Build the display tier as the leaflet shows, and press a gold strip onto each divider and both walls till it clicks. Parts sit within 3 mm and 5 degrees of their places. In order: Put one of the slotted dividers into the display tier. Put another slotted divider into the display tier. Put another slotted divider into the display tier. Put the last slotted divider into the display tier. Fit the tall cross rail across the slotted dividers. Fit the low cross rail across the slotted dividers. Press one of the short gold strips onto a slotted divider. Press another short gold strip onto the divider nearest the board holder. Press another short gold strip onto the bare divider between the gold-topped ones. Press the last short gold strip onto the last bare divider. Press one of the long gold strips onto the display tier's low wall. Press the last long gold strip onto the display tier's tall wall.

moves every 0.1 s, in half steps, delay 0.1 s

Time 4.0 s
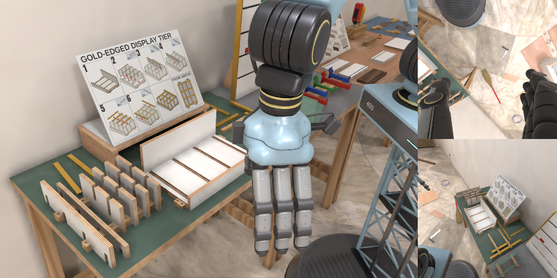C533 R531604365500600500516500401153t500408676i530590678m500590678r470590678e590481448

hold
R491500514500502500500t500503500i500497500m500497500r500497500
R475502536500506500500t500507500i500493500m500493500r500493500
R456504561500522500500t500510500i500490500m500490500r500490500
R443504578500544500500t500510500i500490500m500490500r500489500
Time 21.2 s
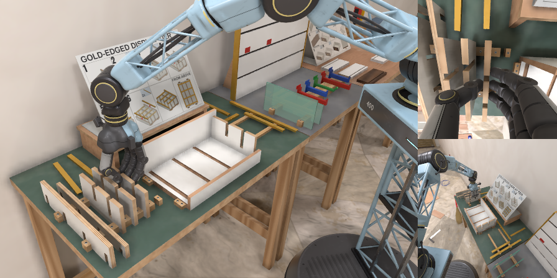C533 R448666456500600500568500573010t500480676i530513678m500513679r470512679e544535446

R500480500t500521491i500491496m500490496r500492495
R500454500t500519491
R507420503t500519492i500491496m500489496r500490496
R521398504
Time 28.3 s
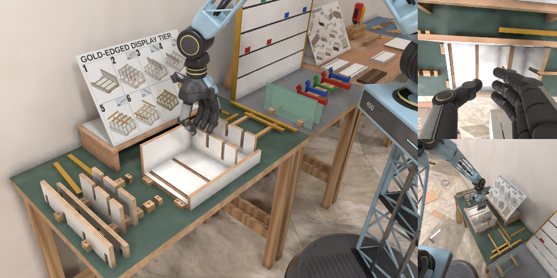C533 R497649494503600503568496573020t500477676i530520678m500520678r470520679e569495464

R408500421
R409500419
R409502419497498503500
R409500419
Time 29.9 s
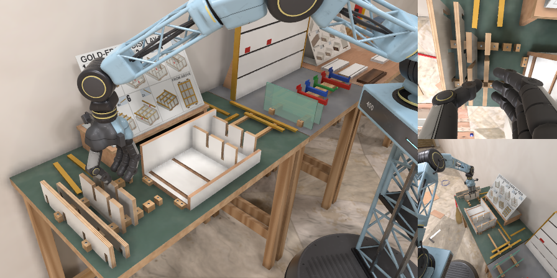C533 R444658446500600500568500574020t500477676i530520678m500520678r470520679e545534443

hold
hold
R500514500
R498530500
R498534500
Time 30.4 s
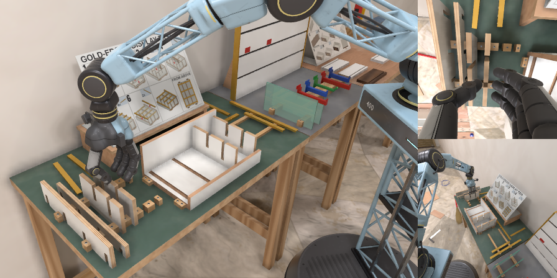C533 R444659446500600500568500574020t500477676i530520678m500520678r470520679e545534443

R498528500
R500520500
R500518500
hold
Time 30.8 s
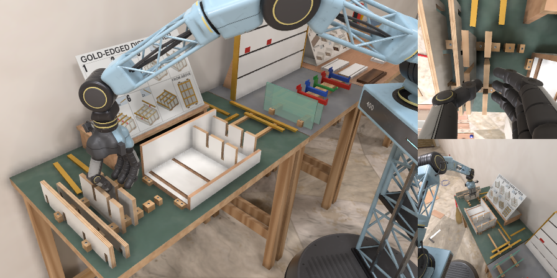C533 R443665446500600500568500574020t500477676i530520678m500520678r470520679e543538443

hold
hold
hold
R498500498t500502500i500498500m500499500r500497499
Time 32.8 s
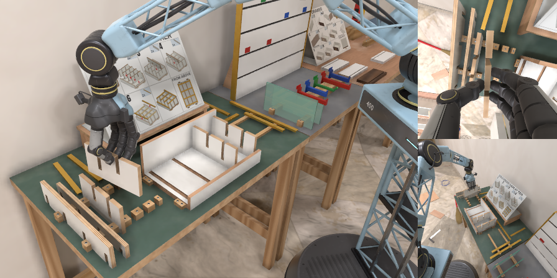C533 R446639446500600500549500587007t500484676i530513678m500514678r470514678e550523445

R538448504502428498500
R546456505502430498500
R555466509502430498500
R560476512502428498500
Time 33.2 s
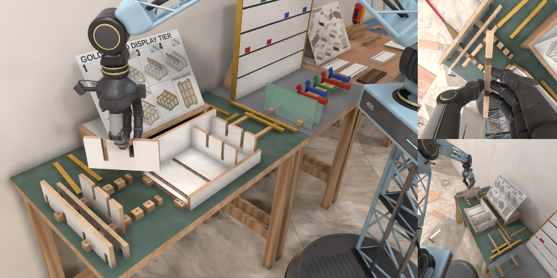C533 R455629447500600501498499600007t500484676i530513678m500514678r470514678e557511450

R564488511499428496500e537450537
R564494511499428496500e533454540
R563498515501428496500e533458538
R561498520502428498500
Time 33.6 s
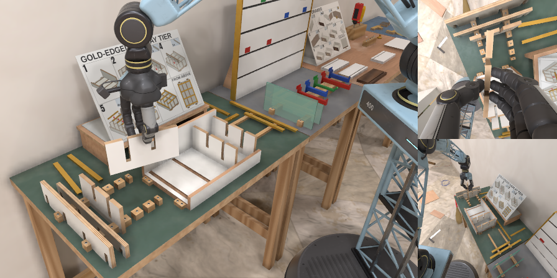C533 R468626450500600502447499585007t500484676i530513678m500514678r470514678e565499457

R561500526499430496500
R556498535499430496500
R550498543499428496500
R546498545501428496500
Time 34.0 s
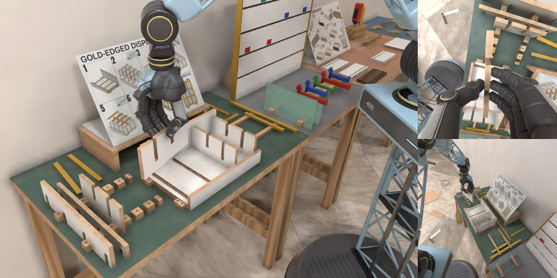C533 R480627457501600503412499547007t500484676i530513678m500514678r470514678e572491466

R539498551501430496500
R534500554499430496500
R527500560499428496500
R523504561499428496500
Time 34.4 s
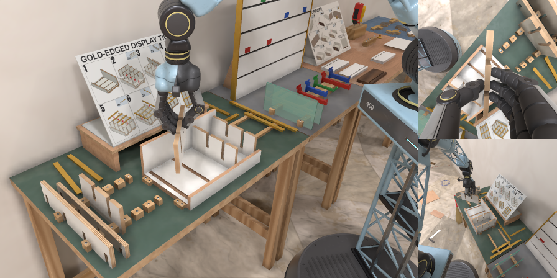C533 R488627467501600504400501496007t500484676i530513678m500514678r470514678e577487476

R521512559499430496500
R520526557501430494500
R519550553501432494500
R516570546499438496500
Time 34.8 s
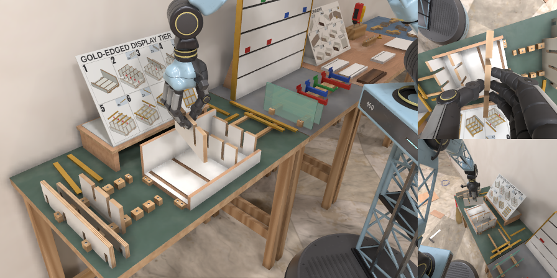C533 R493631480502600505416504447007t500484676i530513678m500514678r470514678e579486487

R511582530500460498500
R505580513500482500500
R502564502
R502542500
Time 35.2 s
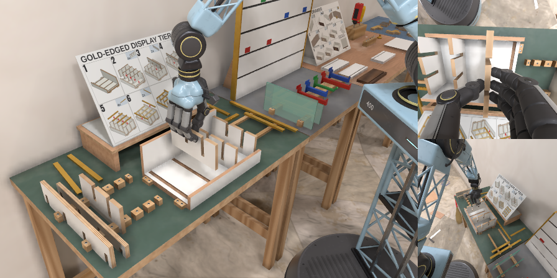C533 R494648486502600505432505427007t500484676i530513678m500514678r470514678e572493493

R502518502
hold
hold
hold
hold
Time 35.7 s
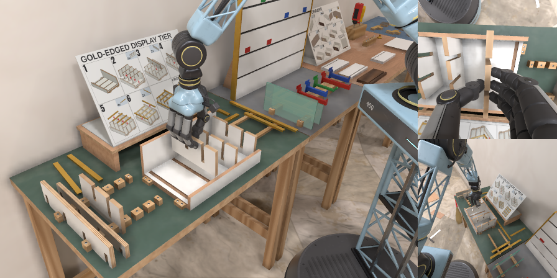C533 R494652486502600505432505427007t500484676i530513678m500514678r470514678e569496493

R493508508
R490520512500500498500
R492536510
R497544505
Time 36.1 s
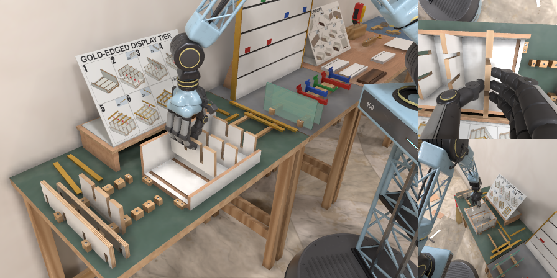C533 R493655487503600505432506427007t500484676i530513678m500514678r470514678e567498494

R502536500502500502500
R502522498
R502510498
R500504500
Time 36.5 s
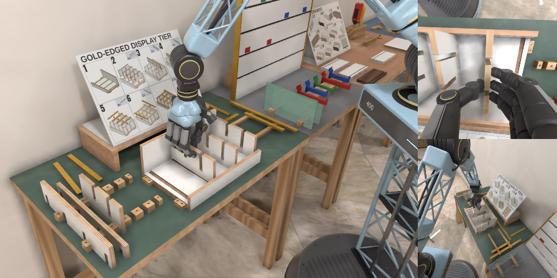C533 R493661487503600506431506427007t500484676i530513678m500514678r470514678e563502493

R498500498
R497500495
R496500493
R497500495
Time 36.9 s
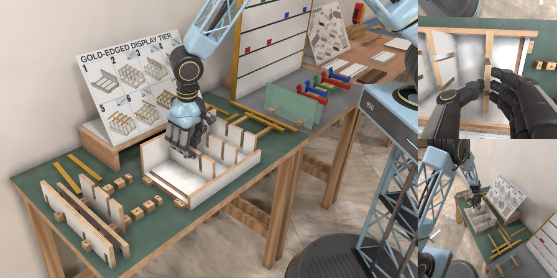C533 R493662487502600506432506427007t500484676i530513678m500514678r470514678e562502493

R502500498498500502500
R506502499497500503500
R507504505495500503500
R506506509493500504500
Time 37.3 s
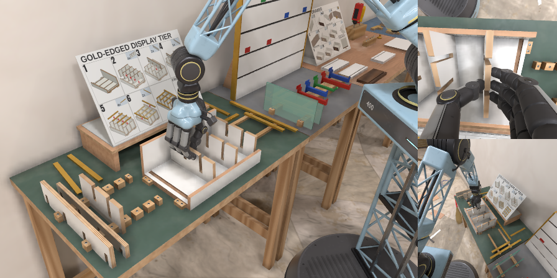C533 R493662486501600505432504427007t500484675i530513678m500514678r470514678e562502493

R506506511489500504500
R507504513489500504500t500517493i500489496m500490496r500489496
hold
hold
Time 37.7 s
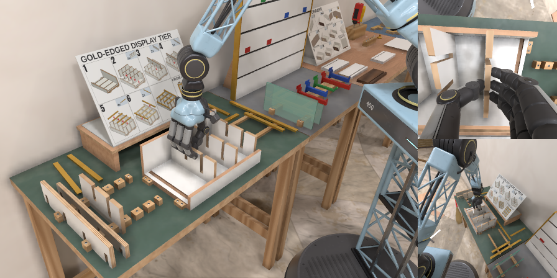C533 R494664489498600498432497427007t500484675i530514678m500514678r470514678e564502500

hold
hold
hold
hold
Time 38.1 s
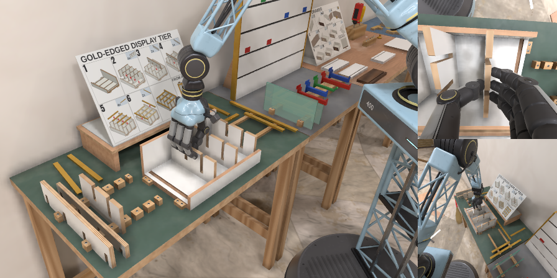C533 R494664489498600498432497427007t500484675i530514678m500514678r470514678e564502501

Rt500513495i500492497m500492497r500492497
R502498500t500504498i500497499m500497499r500497499
R502496500t500499500i500501500m500501500r500501500
R500496500
Ri500501500m500501500r500501500
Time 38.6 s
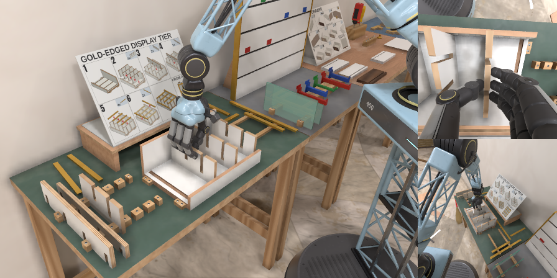C533 R494663489498600498432497427010t500482676i530515679m500515678r470515678e564502501

R500498500t500500499i500501500m500501500r500501500
Rt500497500i500503500m500503500r500503500
Rt500495500i500506500m500505500r500505500
Rt500495500i500505500
Rt500497500
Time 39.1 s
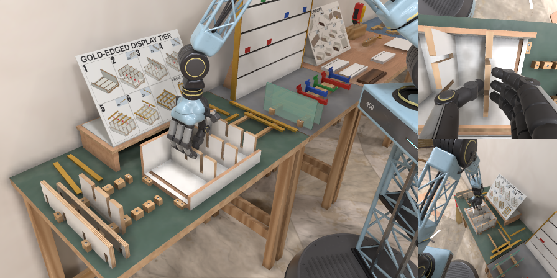C533 R494663489498600498432497427015t500480676i530518679m500518678r470518678e564502501

R500496502t500499500m500501500
R500478502t500499500m500501500r500501500
R498454498m500501500
R490426492
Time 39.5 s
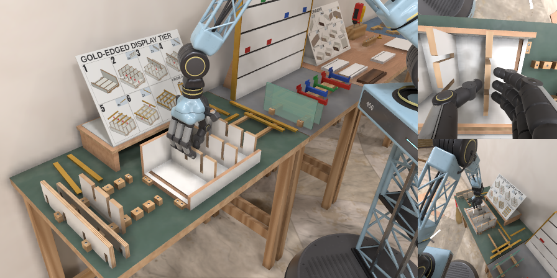C533 R494661489498600498432497427020t500477676i530521679m500520678r470521678e565501501

R475414481
R441436455
R412472433
R397498420502500498500e441552461
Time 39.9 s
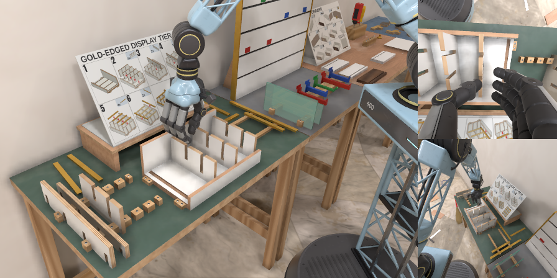C533 R488646484497600498432497427022t500476676i530521679m500521678r470521678e570495498

R397502420
R399500421502498500500
R397500420
R395502420
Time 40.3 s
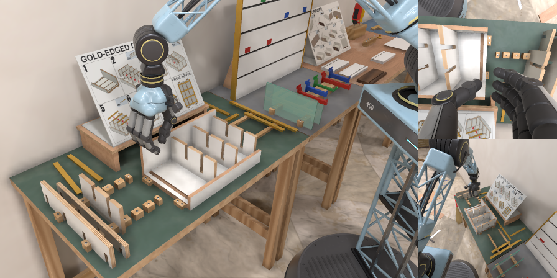C533 R467645467500600499432499427022t500476676i530521679m500521678r470521678e558507490

R398502422
R402504425502500502500
R405508428
R424530440
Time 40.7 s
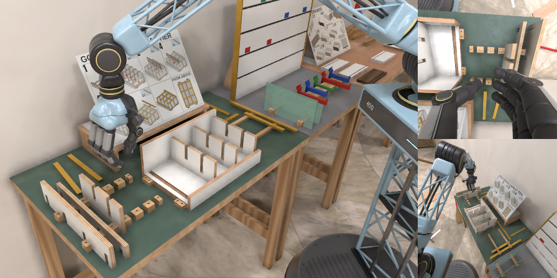C533 R446645451500600500432500426022t500476676i530521679m500521678r470521678e545525478

R444556459
R471564478
R488552492
R498526500
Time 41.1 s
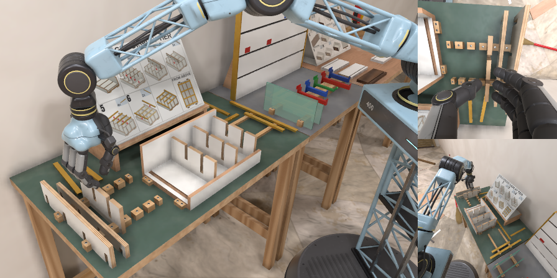C533 R433655441501600500432501427022t500476676i530521679m500521678r470521678e537543469

R500508502
R500500502500500500500
hold
hold
R500516500498500500500
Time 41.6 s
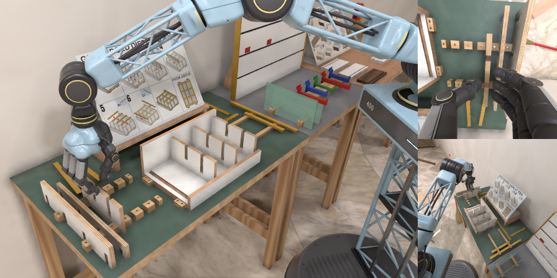C533 R433658441500600500432500426022t500476676i530521679m500521678r470521678e536545469

R500528502
R500532502
R500526500
R502522500
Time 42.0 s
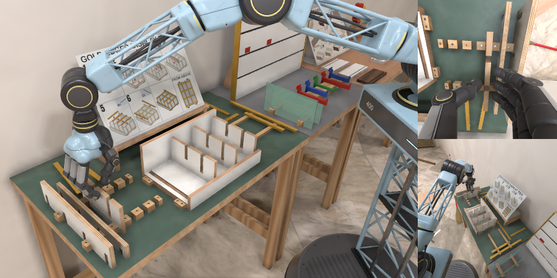C533 R433663441500600499432500427022t500476676i530521679m500521678r470521678e535548470

R500518500
R500508500
hold
hold
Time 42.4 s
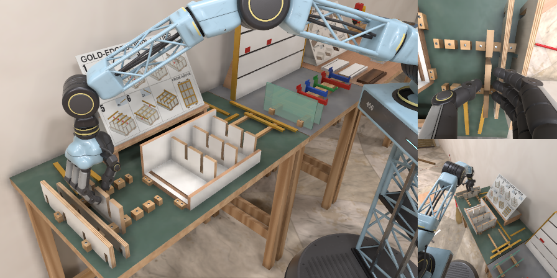C533 R433666441500600499432500426022t500476676i530521679m500521678r470521678e534550469

R502500502t500503500i500495500m500496500r500496500
Rt500505500i500494500m500495500r500494500
Ri500494500m500495500
Rt500505500i500493499m500495500r500494499
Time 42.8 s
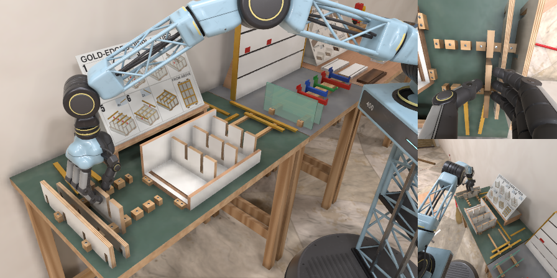C533 R433666441500600499432499426017t500478676i530518679m500519678r470519679e535550469

R500500502t500505500i500493499m500495500r500494499
Rt500500501i500498499m500495500r500494500
Rt500499500m500494500r500499500
Rt500505498i500497499m500498499r500498499
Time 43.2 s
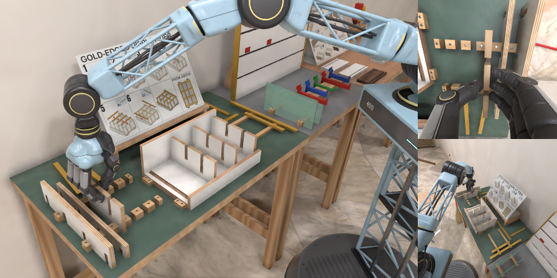C533 R433666441500600499432499427010t500481677i530513679m500514679r470514679e535549470

R500498500t500513495i500493498m500496498r500496498
R500482500t500520491i500490496m500493496r500492496
R500460500t500521491i500489496m500491496r500491496
R504430499m500490496
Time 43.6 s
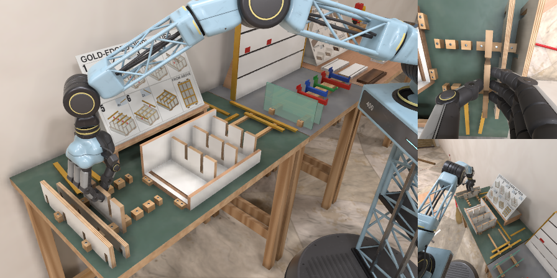C533 R433665441500600499432500427008t500482676i530513678m500513678r470513678e535549470

R514412499
R537404500502500500500r500490496
R561412499e544398515
R588438500503500497500e553396517
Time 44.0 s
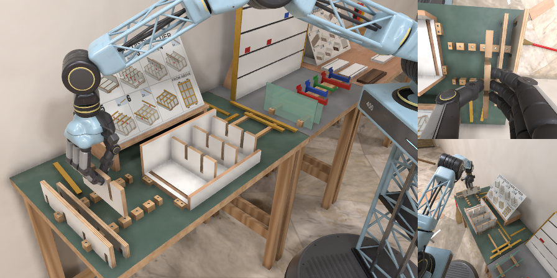C533 R437649441499600500432499426007t500483676i530513678m500513678r470513678e540535471

R605466502
R613488511503500497500
R611494523503500497500
R599498553
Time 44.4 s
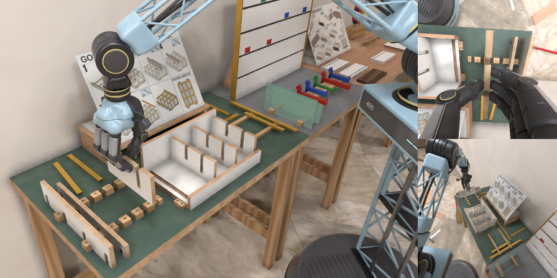C533 R457640442500600502432501426007t500483676i530513678m500513678r470513678e552514474

R580500577503502495500
R556502599
R538510600
R522532577502500498500
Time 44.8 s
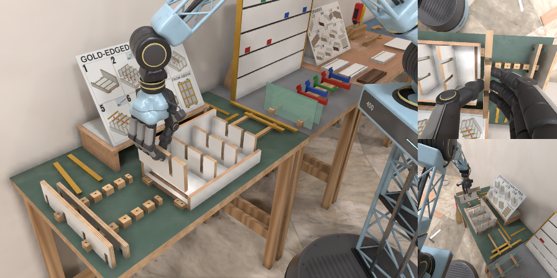C533 R474640457501600504432504427007t500483676i530513678m500513678r470513678e562501480

R513552544
R505552515
R499536504
R500518502
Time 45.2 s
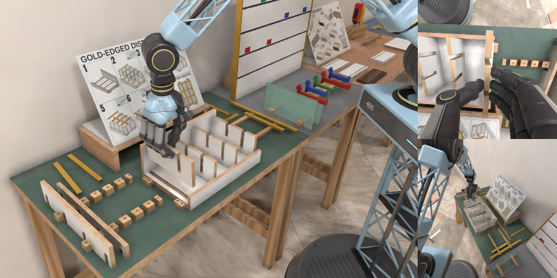C533 R478649468502600505432505427007t500483676i530513678m500513678r470513678e560503485

hold
hold
hold
hold
R493508504498500498500
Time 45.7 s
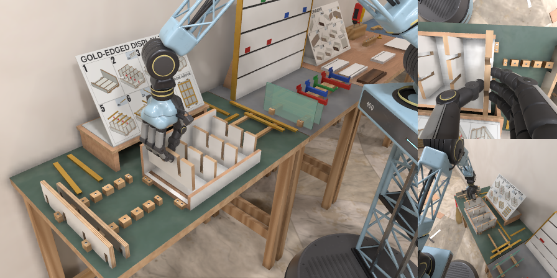C533 R478652468502600505432505427007t500483676i530513678m500513678r470513678e559505485

R487520507
R489538506498500498500
R498546502
R502536500
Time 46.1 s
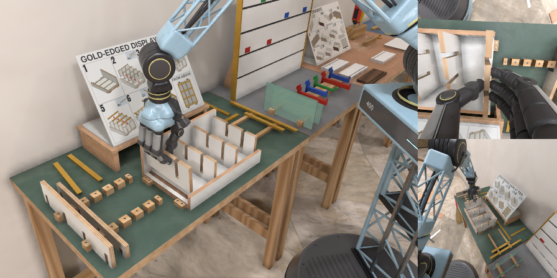C533 R476656469503600504432505427007t500483676i530513678m500513678r470513678e556509487

R502522500500500502500
hold
R502502498
R499500496
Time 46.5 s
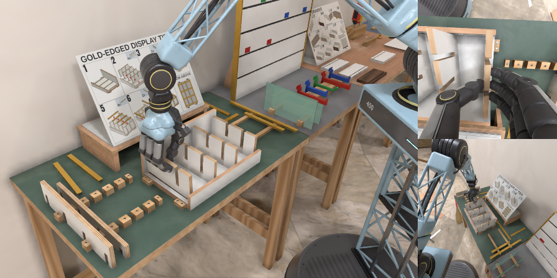C533 R476662469502600504432504427007t500483676i530513678m500513678r470513678e554511486

R497502495
R497500495
R499500494
R501500496498500502500
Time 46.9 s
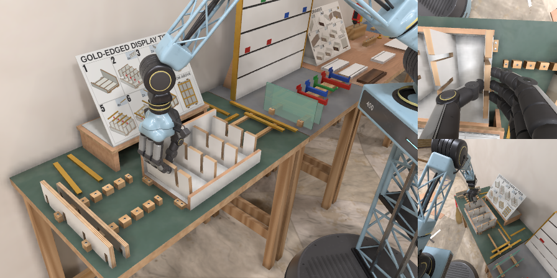C533 R475662468502600504432504427007t500483676i530513678m500513678r470513678e554512486

R504502499
R505504505495500503500
R506506509493500504500
R507506513491500504500
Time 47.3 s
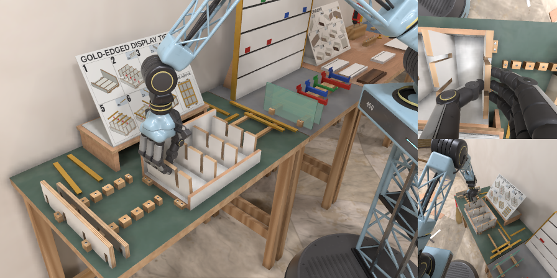C533 R476663468501600502432502427007t500483676i530513679m500513678r470513678e554511487

R507504513491500504500
R506502509493500504500
R503500503
hold
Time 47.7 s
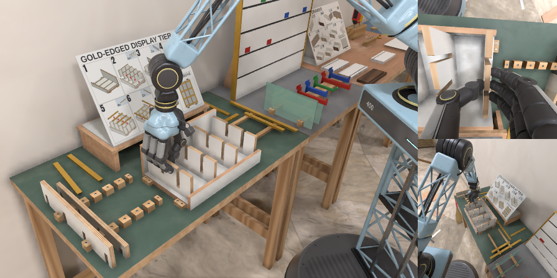C533 R477664470498600496432496427007t500483676i530513679m500513678r470513678e555511493

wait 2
Rt500514494i500491496m500492496r500492497
R500498500t500505498i500497499m500497499r500497499
R500496500t500499500i500501500m500501500r500501500
hold
